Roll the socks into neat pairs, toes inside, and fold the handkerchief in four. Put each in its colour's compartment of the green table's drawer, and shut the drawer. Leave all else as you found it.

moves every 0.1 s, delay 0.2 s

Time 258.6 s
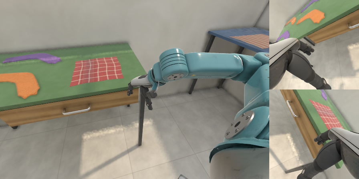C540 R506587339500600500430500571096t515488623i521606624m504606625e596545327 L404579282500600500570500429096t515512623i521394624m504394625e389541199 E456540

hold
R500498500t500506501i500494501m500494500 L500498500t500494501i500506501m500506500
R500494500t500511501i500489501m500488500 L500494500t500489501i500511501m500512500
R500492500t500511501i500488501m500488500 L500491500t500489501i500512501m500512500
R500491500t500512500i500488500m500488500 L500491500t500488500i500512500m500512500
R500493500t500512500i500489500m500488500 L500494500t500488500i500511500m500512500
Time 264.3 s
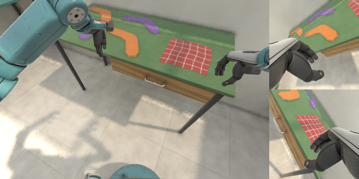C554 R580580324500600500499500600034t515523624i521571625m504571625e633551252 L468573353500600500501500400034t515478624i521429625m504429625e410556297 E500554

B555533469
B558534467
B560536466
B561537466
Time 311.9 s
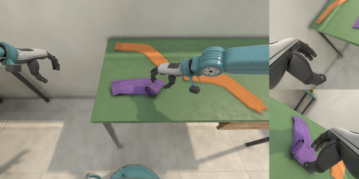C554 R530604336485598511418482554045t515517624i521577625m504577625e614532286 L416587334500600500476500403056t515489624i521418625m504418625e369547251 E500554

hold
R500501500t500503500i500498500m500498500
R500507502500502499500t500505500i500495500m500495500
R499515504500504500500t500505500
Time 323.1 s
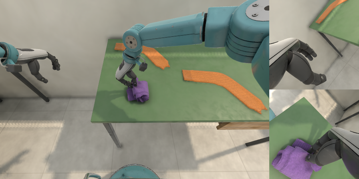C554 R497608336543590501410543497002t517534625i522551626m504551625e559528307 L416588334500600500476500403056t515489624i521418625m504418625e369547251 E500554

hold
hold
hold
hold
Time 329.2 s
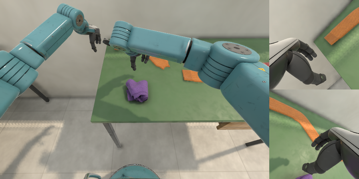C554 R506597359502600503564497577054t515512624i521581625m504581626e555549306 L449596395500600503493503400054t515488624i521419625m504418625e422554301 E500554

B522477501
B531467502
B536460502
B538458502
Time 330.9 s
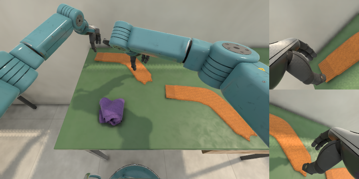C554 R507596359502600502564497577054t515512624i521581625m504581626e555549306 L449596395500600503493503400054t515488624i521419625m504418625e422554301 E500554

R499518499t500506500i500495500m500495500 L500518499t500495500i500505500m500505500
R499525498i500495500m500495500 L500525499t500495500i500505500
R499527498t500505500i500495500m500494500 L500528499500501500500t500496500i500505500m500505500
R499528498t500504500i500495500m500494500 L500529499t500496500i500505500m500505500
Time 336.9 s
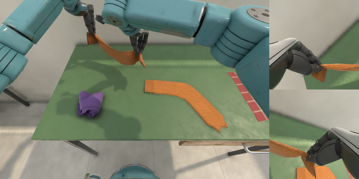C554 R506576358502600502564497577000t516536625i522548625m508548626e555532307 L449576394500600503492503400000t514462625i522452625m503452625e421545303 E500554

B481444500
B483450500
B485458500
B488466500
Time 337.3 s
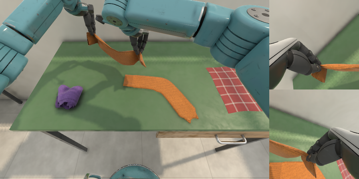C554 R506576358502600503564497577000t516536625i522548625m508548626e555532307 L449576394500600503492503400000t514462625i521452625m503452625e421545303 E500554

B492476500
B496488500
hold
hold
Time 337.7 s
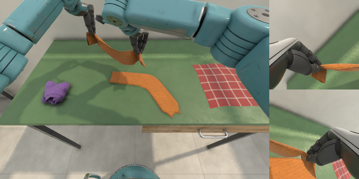C554 R506576358502600503564497577000t516536625i522548625m508548626e555532307 L449576394500600503492503400000t514462625i521452625m503452625e421545303 E500554

hold
R501500500
hold
hold
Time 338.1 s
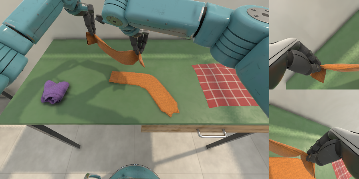C554 R506576358502600502564497577000t516536625i522548625m508548626e555532307 L449576394500600503492503400000t514462625i521452625m503452625e421545303 E500554

hold
hold
hold
hold
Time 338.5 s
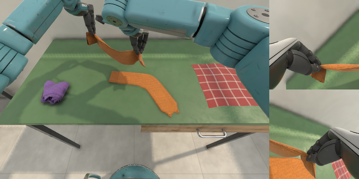C554 R506576358502600502564497577000t516536625i522548625m508548626e555532307 L449576394500600503492503400000t514462625i521452625m503452625e421545303 E500554

hold
hold
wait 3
R512500497e514493500 L512500497
R525499493e528488500 L525500494
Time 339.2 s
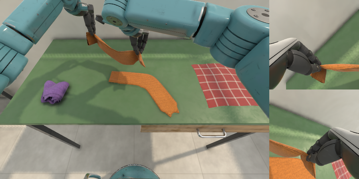C554 R506576358502600502564497577000t516536625i522548625m508548626e555532307 L449576394500600503492503400000t514462625i521452625m503452625e421545303 E500554

R537499490499501501500e540484498 L537499492499501500500
R543500489e542482496 L543499491
R545499488499501500500e545483492 L546499491499501500500
R546499487499501500500e544491490 L546500490499501500500
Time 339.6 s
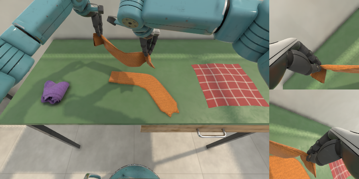C554 R517576355501600502564497577000t516536625i522548625m508548626e565528307 L460576392500600502491502400000t514462625i521452625m503452625e424546303 E500554

R546499488499501501500e545495487 L546499489499502500500
R545500488499501501500 L546500490
R545500488499501500500 L545500490499501500500
R542501487499501500500 L543501489499501500500
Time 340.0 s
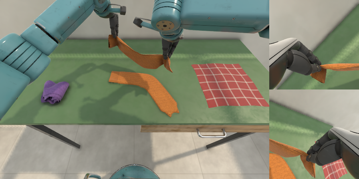C554 R536576350500600502565499576000t516536625i522548625m508548626e585523302 L479576388500600501489501401000t514462625i522452625m503452625e434546305 E500554

R533506485499501500500 L533506486
R520514483 L520514484
R504523480 L504524481
R491530477e497510503 L491530478
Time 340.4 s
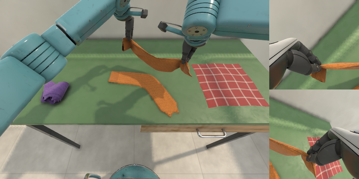C554 R552578344500600501566500575000t516536625i522548625m508548626e601525295 L495577383500600500488500401000t514462625i522452625m503452625e444546306 E500554

R484533475500500499500 L483534475501500500500
R481534474501500499500 L481534474
R480534473501500499500e481514512 L481535473502501500500e465527486
R480534473502500498500e476509514 L481534473502500499500e465524484
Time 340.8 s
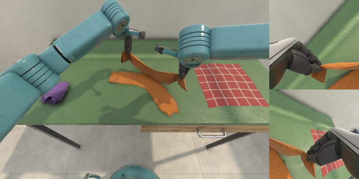C554 R549590334501600501566499575000t516536625i522548625m508548626e602529295 L492590373500600502488502401000t514462625i522452625m503452625e436557303 E500554

R480533473502500498500e473513513 L480533473502500499500
R481531474502500498500e474519512 L481531474502500500500
R483527476 L483527476502500500500
R485523479501501499500 L486523479502500500500
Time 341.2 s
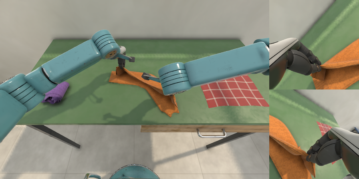C554 R540604322504600504566495575000t516536625i522548625m508548626e592535301 L484604362501600505488505401000t514462625i521452625m503452625e421568296 E500554

R488515484501500499500 L488516484
R492510488501500499500 L491510488501500500500
R496505493 L496505493
hold
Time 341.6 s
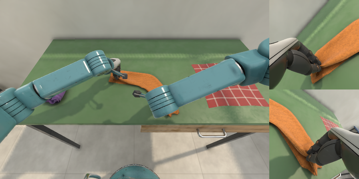C554 R535613314505600506566492575000t516536625i522548625m508548626e583543304 L478613353501600508488508401000t514462625i521452625m503452625e412574289 E500554

hold
L500500500
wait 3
R500499501 L499500501
hold
hold
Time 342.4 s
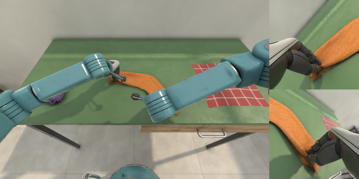C554 R534613313505600506566492575000t516536625i522548625m508548626e581545304 L477613352501600508488508401000t514462625i521452625m503452625e410575287 E500554

hold
R499500499t502525490i497487494m497493495 L500500499t504476489i498514493m502505496
Rt500506497i499505500m497507499 L500500498t502495497i500495500m500490500
R498500498t499483500i499526502m498526501 L500500498499500500500t501518500i500474502m500477502
R498500498t500474500i498531501m498530501 L500500497t502527500i500471501m501468501
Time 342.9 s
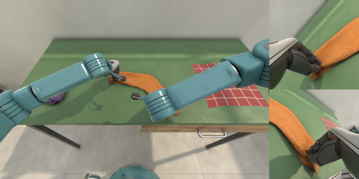C554 R534613313505600506566492575000t516537625i525547625m506549626e581545304 L477613352501600508488508401000t514462625i521451625m503451625e410575287 E500554

R497500497499500501500t500473500i499524499m499522499e496496501 L499500496t501528500i500476499m501476499
R496500495t500486500i498515499m499513499e493493502 L499500493t500515499i500486498m501486498
R493500492i498507499e488494503 L498500489499500500500t500505500m500496499
R490500489e484497504 L498501485i500497500
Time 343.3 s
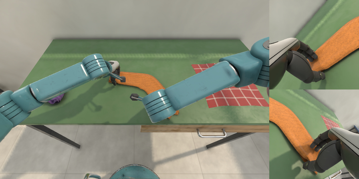C554 R533613312505600506566493574048t515514625i523577625m504577625e580545304 L477613351501600507488508401049t515486624i521423626m504421625e410575287 E500554

R488499487i500501500m500501500e481495504 L498500483
R488497487e480491504 L497497482
R491490488500498500500e485488503 L495488484
R494483492499496500500 L491481487
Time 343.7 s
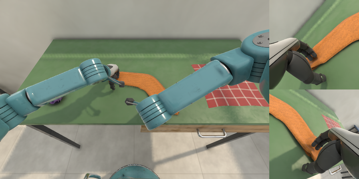C554 R529613307505600505566493575056t515511625i521582625m504582626e574543306 L476613344501600507488507401055t515488625i521418625m504418625e407576285 E500554

R499480497499490500500e504479500 L481475491499501500500
R505483502499483500500e513472497 L469474494499502500500
R510490505499476500500 L458477495499503501500
R512497508499472500500 L451482495498504501500
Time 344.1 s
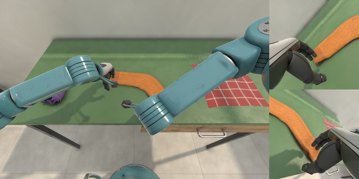C554 R527606305504600505558493581056t515511625i521582625m504582625e571536306 L470605339501600506487506401055t515488625i521418625m504418625e402573283 E500554

R514500508499470500500 L447485495498504500500
R514500508499470500500e544481483 L446485496498503500500
R513500508499470500500e549489477 L447485496498503501500e466471468
R513500509499470500500e557504470 L447485495498503501500
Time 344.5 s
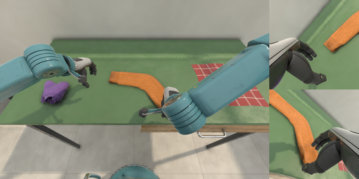C554 R532605308502600505521495598056t515511625i521582625m504582625e585527303 L449597337501600504482504402055t515488625i521418625m504418625e386564273 E500554

R514501508499471501500e559514463 L447484496498503500500
R514501508499472501500e555517459 L449485496498503500500
R512500508499475500500e541512464 L456487497498503500500
R509500507500479500500e527508472 L464490497
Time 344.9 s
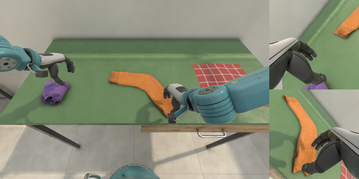C554 R537605311499600503478497597056t515511625i521582625m504582625e607527291 L427591335500600502477502403055t515488625i521418625m504418625e373552258 E500554

R505500504500488500500e513505485 L479495498
hold
hold
R500500500500500500500
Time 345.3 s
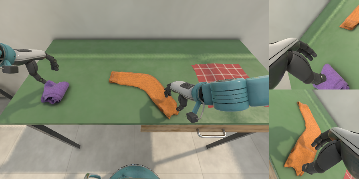C554 R541605314499600503455497589056t515511625i521582625m504582625e620531280 L415587334501600500475500403055t515488625i521418625m504418625e369545249 E500554

R500501499t500502500i500497500m500497500 L500499500
R499507499t500504500i500495500m500495500
R499514498i500495500m500495500
R499519498t500504500i500495500m500495500
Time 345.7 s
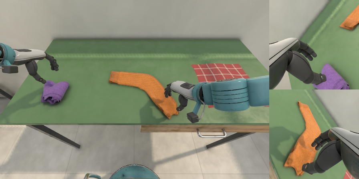C554 R541605313499600503455497589054t515512625i521581625m504580625e620531279 L415587334500600500475500403055t515488625i521418625m504418625e369545249 E500554

R500521498t500505500i500495500m500495500
R499521498i500495500m500495500
R499517498t500505500i500495500m500495500
R499510499t500505500i500495500m500495500
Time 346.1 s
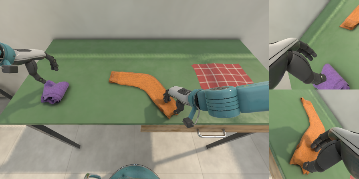C554 R540613313499600503455497589042t515517625i521574625m504574625e619536281 L415587334500600500475500403055t515488625i521418625m504418625e369545249 E500554

R500504499t500506500i500495500m500495500
R501504499499500500500t500506499i500495500m500495500
Rt500507499i500494500m500495500
Rt500507500i500494500m500495500
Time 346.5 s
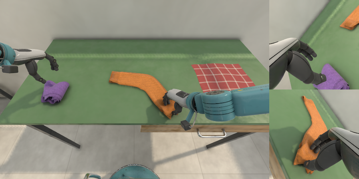C554 R540616313499600503455497589033t515521625i521569626m504568625e618539282 L415587334500600500475500403055t515488625i521418625m504418625e369545250 E500554

Ri500494500m500495500
Rt500504500i500494500m500495500
Rt500505500i500493500m500495500
Rt500506499i500493499m500495500
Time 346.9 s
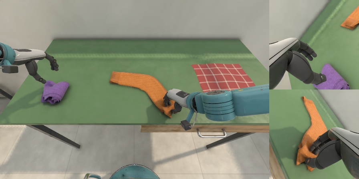C554 R540616313498600503455496589020t515528625i521564626m504563625e619539281 L415587334500600500475500403055t515488625i521418625m504418625e369545249 E500554

Rt500506500i500493499m500495500
Rt500505500i500493499m500495500
Rt500505500m500495500
Rt500506500i500494500m500495500
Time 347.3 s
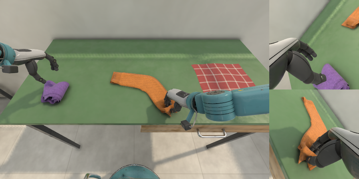C554 R540616313498600503455496589009t515533625i521557626m504557625e619539281 L415587334500600500475500403055t515488625i521418625m504418625e369545249 E500554

Rt500507499m500495500
Rt500508499i500499499m500495500
Rt500505499i500497499m500499500
Rt501515496i499490497m500496498
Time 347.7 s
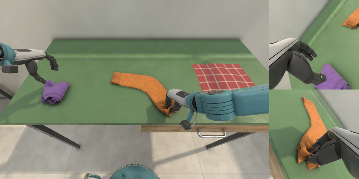C554 R540616313499600503455496589003t515535626i521553626m504553626e619539281 L415587334500600500475500403055t515488625i521418625m504418625e369545249 E500554

R501503499498500499500t502524491i498483494m501493496
R499496503495500498500t503531486i497479491m501490495e493487508
R496487509491500496500t503531486
R493479517487500493500
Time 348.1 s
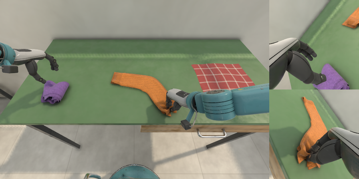C554 R540616313499600502455498589000t515537626i521551626m504552625e618538282 L415587334500600500475500403055t515488625i521418625m504418625e369545249 E500554

R490476522484500492500i497481491m500491495
R487481528483500491500
R486490531482500490500t504531487
R486502532481500490500
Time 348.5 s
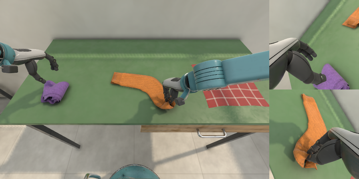C554 R537608319509598482456520587000t514538625i522550626m504551625e610526289 L415587334500600500475500403055t515488625i521418625m504418625e369545249 E500554

R486512529481500491500
R489518523483501492500
R492518516487501494500
R496512508493500497500
